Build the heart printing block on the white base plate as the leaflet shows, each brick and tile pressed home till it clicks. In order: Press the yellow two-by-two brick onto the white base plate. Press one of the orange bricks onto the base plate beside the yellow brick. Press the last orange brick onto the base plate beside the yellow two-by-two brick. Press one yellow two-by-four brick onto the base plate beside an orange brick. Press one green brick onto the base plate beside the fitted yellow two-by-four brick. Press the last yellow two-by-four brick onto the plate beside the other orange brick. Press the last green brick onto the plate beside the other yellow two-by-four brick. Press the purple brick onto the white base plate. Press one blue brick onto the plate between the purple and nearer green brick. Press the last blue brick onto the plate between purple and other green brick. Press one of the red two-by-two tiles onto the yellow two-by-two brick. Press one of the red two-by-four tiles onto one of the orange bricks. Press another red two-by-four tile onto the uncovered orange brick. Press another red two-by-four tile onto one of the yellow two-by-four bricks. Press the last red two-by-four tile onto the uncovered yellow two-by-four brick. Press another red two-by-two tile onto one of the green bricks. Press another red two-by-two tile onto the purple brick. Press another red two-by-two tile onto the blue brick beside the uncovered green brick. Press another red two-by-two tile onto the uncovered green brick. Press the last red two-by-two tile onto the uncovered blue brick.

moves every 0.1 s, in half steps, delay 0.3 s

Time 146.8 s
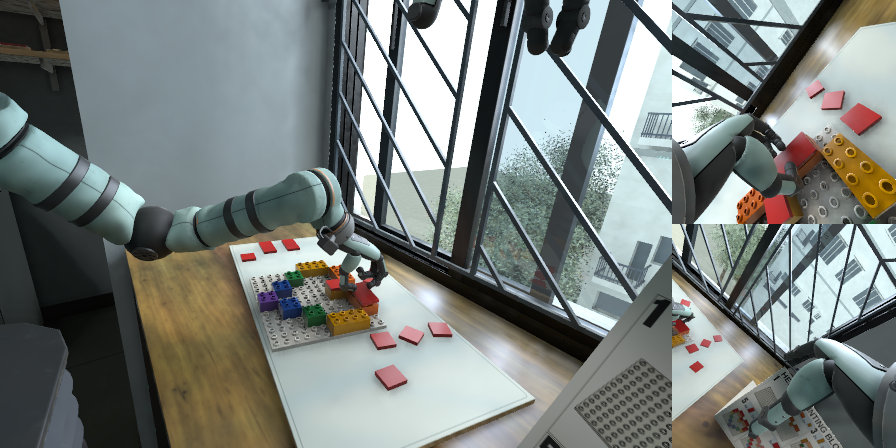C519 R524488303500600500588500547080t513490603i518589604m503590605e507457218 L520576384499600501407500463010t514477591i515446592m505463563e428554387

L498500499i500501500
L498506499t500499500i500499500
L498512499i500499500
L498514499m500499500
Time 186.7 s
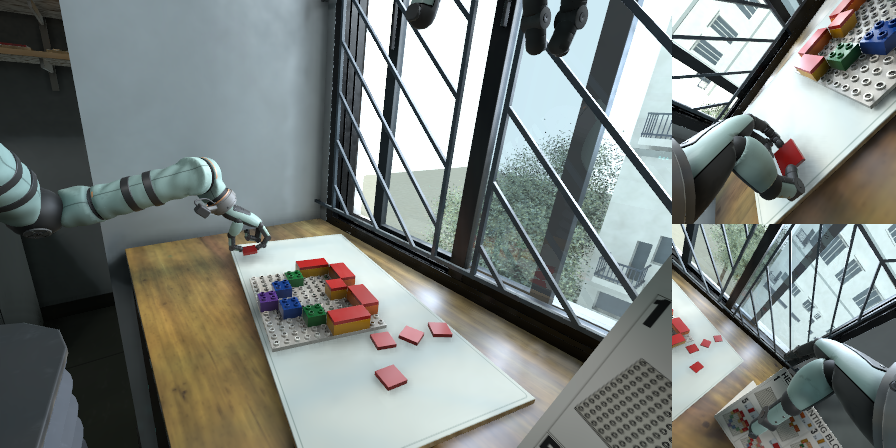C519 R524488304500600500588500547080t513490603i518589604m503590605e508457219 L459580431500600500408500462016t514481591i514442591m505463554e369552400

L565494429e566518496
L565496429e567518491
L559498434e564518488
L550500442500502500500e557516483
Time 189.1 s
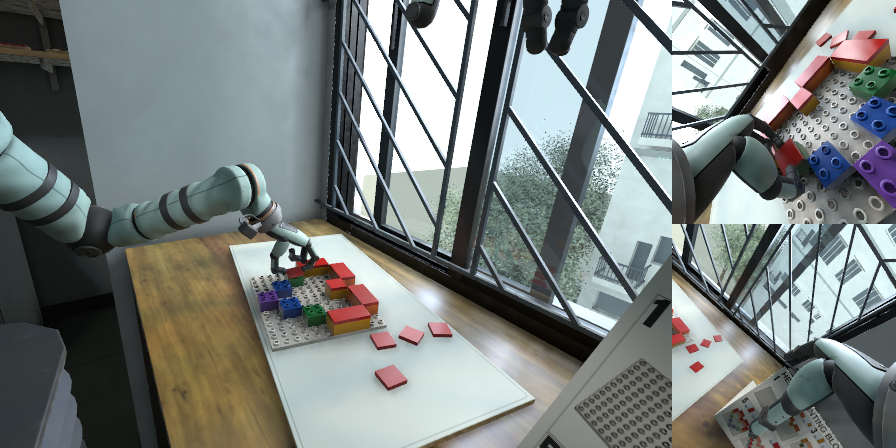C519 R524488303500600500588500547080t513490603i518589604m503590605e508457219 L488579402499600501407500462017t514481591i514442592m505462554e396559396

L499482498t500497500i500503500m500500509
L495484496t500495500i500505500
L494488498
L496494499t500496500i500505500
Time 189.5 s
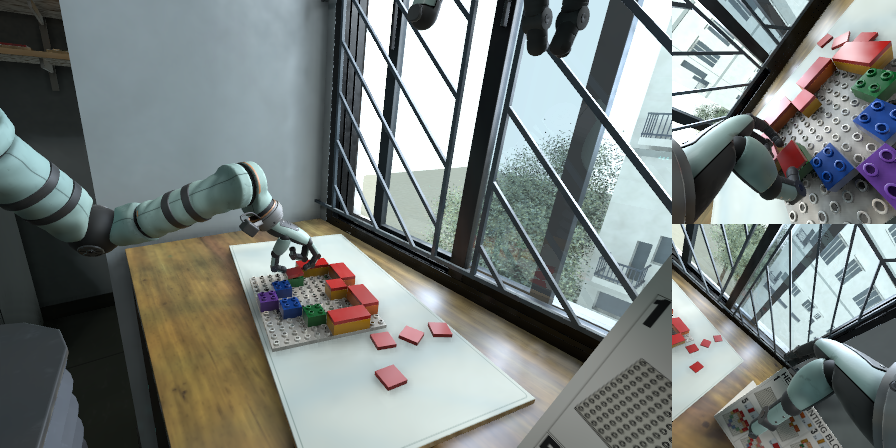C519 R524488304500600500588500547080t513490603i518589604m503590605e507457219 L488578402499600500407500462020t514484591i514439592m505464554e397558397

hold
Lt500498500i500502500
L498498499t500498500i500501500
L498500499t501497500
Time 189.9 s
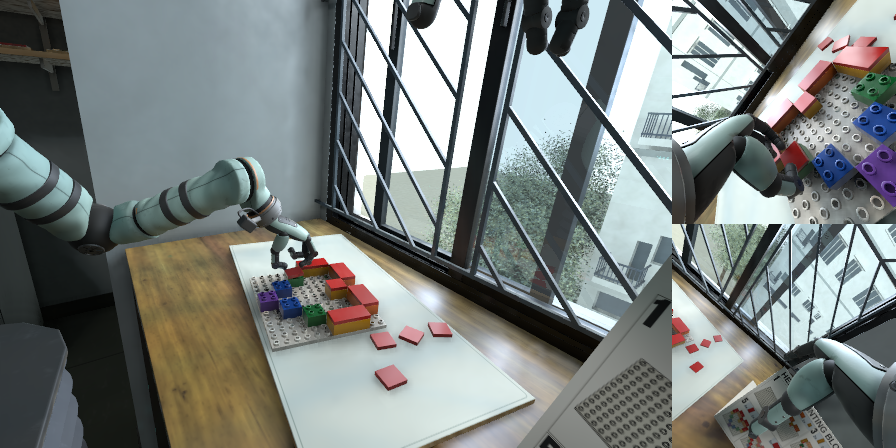C519 R524488304500600500588500547080t513490603i518589604m503590605e507457219 L488576402500600500407500462011t514478591i515446592m505464563e396558397

Lt500500499i500502499m500500499
L499500498t501498498i501504498m500500497
L499502498t500501500i500501500m499500500
L498506499t500498500i500501500m499500500
L498512499t500499501i500498501m500500502
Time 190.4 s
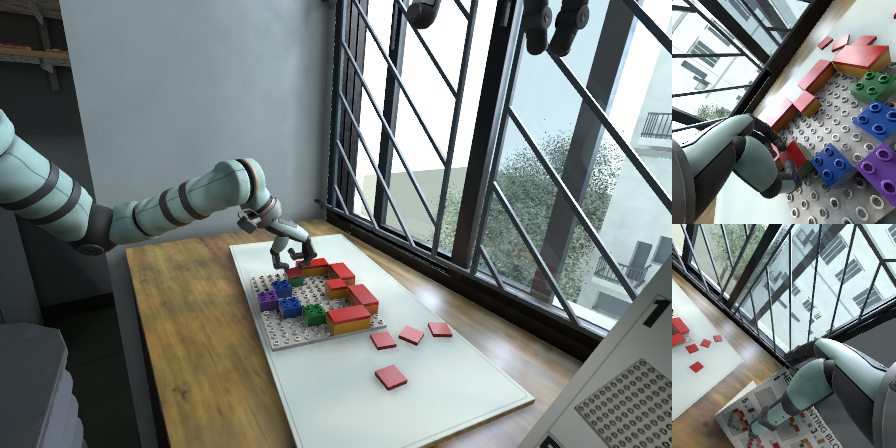C519 R524488304500600500588500547080t513490603i518589604m503590605e507457219 L488577402500600500407500462008t514476590i515447591m505464562e396558397

L498516499
L498520499i499498501
L498518499i499498502
L498518499t500501501i499497502
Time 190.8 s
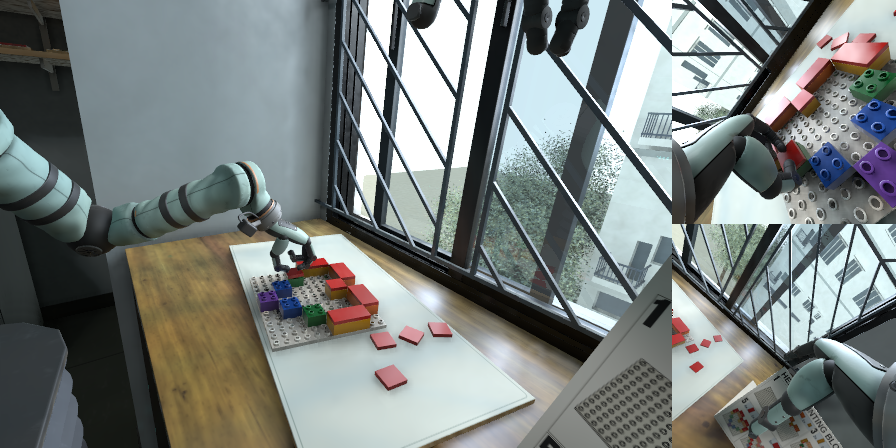C519 R524488303500600500588500547080t513490603i518589604m503590605e507457219 L488578402500600501407500462006t515474590i515448591m505464562e396559396

hold
Lt501501502i499497503
Lt501500501i500499502m500500499
Lt501497500i500501501m500500498
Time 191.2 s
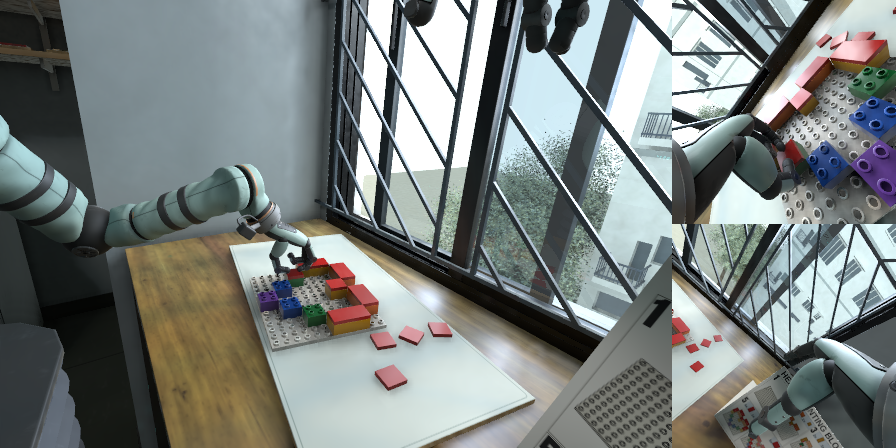C519 R524488303500600500588500547080t513490603i518589604m503590605e508457219 L488579402501600501407501462005t514474589i515448590m505464563e396559396

L498514499i500502501m500500497
L498502499m500500497
L499490498499498502500m500500497
L512480487500494500500t500499500i500501501m500500497
L531474474500488500500t500499500
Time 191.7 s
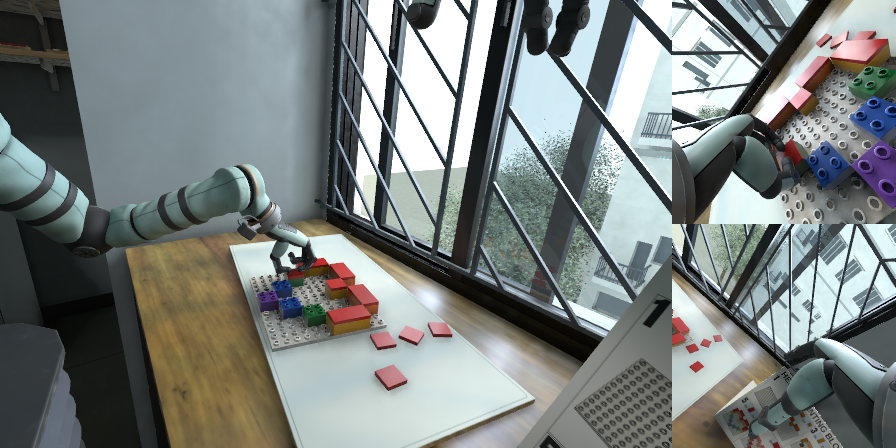C519 R524488303500600500588500547080t513490603i518589604m503590605e508457219 L488579402500600501407500462003t515472588i515449589m505464560e396559396

L552480459500480500500t499504502i499497501m500500501
L569488449500474500500t499511502i499489501m500500503
L577494443502472501500t498514502i498485501m500500505
L580496440502470499500t499512501i499488500
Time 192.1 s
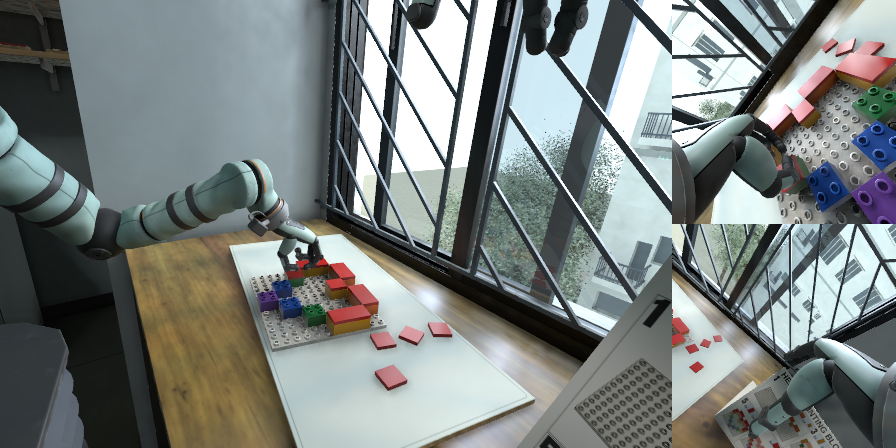C519 R524487304500600500588500547080t513490603i518589604m503590605e507457219 L493576398500600500410500456001t515471589i515450590m505464557e401559395

L580496440501470498500t499508500i499493500
L581496438501470498500e590476441
L581498438501472498500e589458460
L580498440501472498500e588442472
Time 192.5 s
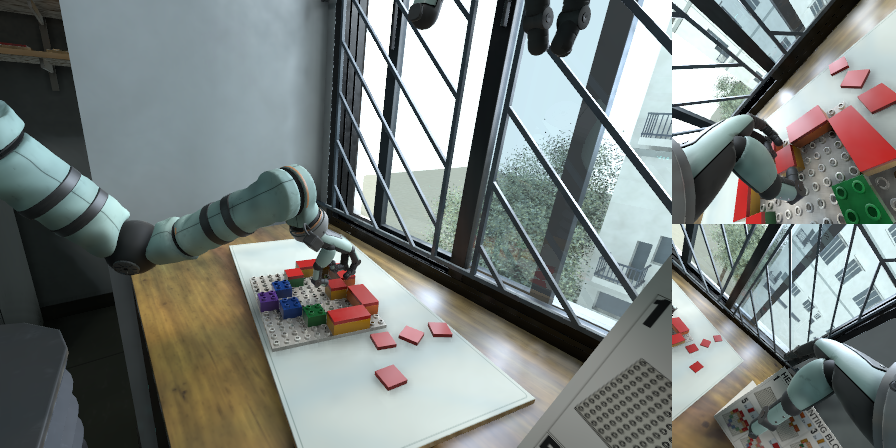C519 R524488304500600500588500547080t513490603i518589604m503590605e507457219 L510575386499600500422499437023t513485591i514435591m505464562e421560384

L573498449501472498500e582440464
L565500455501476498500e571444450
L551508461501480498500e556452452
L535516473501484498500
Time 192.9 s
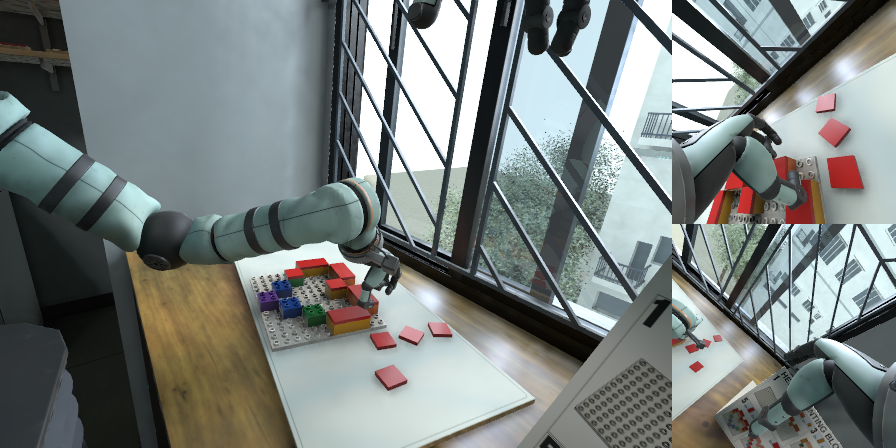C519 R524488303500600500588500547080t513490603i518589604m503590605e507457219 L528575372499600500438500422027t513488591i513433591m505464562e441552374

L517522486499490498500
L503520497499496498500
L497514503
hold
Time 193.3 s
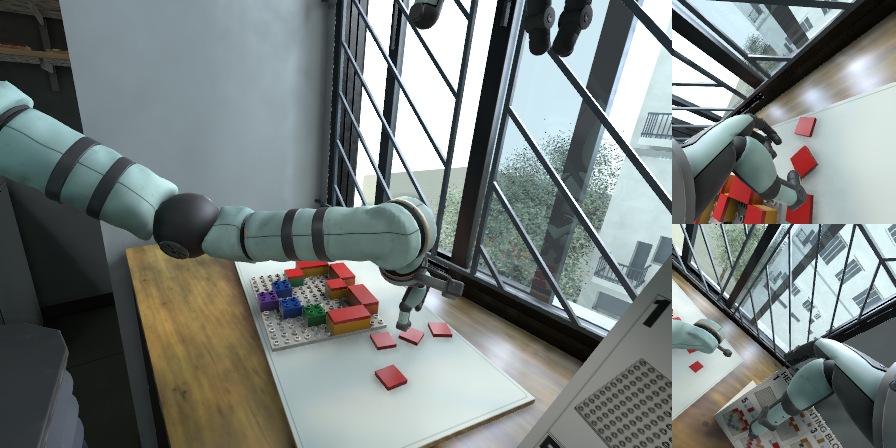C519 R524488303500600500588500547080t513490603i518589604m503590605e507457219 L539579365499600500450500413027t513488591i513433591m505464562e454541363

hold
hold
hold
hold
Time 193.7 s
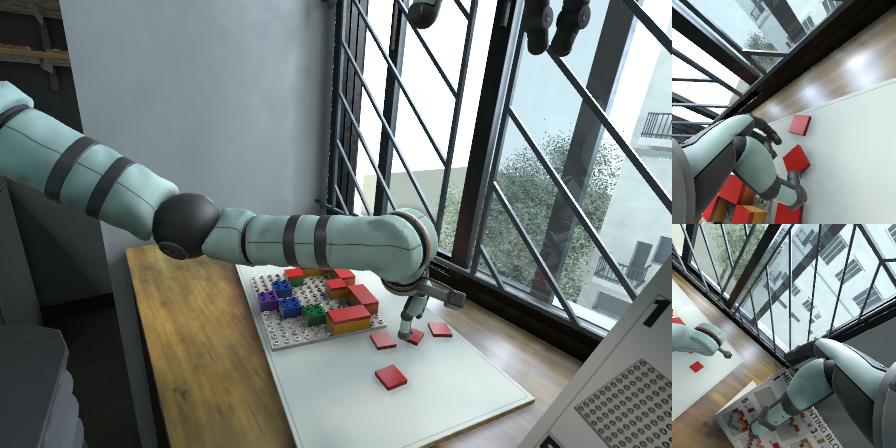C519 R524488303500600500588500547080t513490603i518589604m503590605e507457219 L539581365500600500450500413027t513488591i513433591m505464562e454541362

L496498501
hold
L496496501
L496496501
hold
L498498501
L497510503500508500500
L496520505500514500500t500497500i500503500
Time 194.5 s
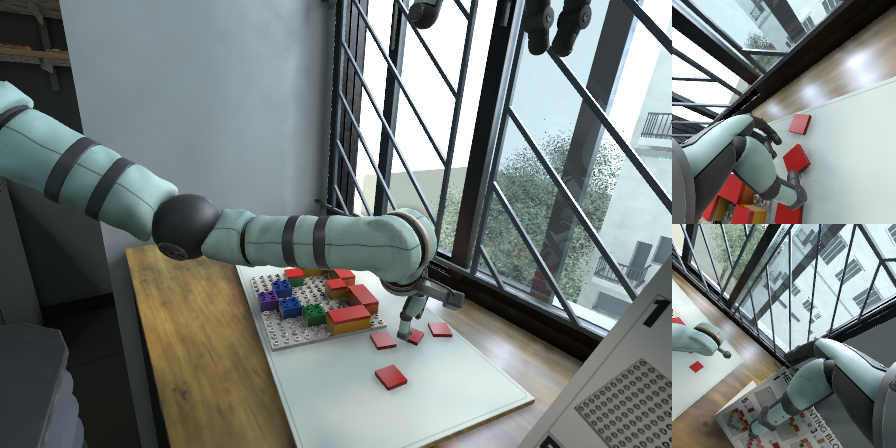C519 R524488303500600500588500547080t513490603i518589604m503590605e507457218 L539581365500600500450500413027t513488591i513433591m505464562e454541363

L496520505500510500500t501495500i501505500
L497516503
L498508501i501505500
L496502499i500505501
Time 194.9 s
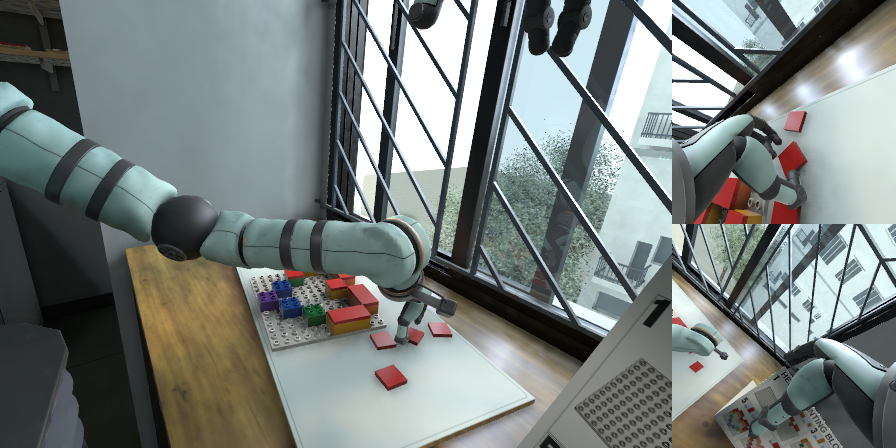C519 R524488303500600500588500547080t513490603i518589604m503590605e507457219 L539585366499600501445500417023t513485591i513436591m505464562e452542364

hold
Lt500498500i500505500
Lt500496500
Lt500499500i500503500
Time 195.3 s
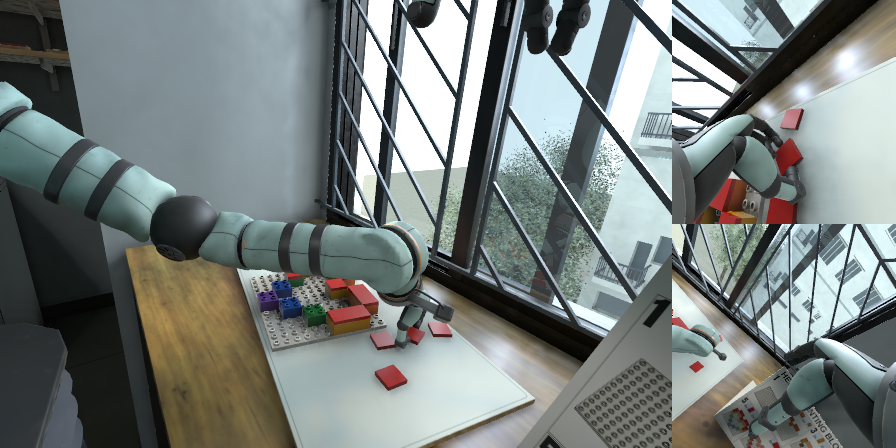C519 R524488303500600500588500547080t513490603i518589604m503590605e507457219 L539586366500600501445501417019t514483591i514439591m505464562e452542364

Lt500499499i500502499
Lt500497499i501505499m500500497
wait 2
Lt501496499m500500497
hold
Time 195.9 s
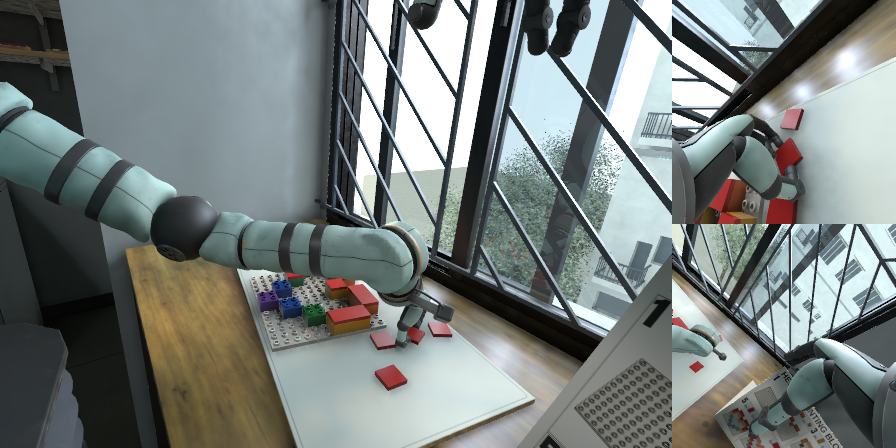C519 R524488303500600500588500547080t513490603i518589604m503590605e507457219 L539586366500600501445500417017t514482590i514440591m505464562e452543364

Lm500500497
hold
L496500499m500500497
L496492499
L496482499
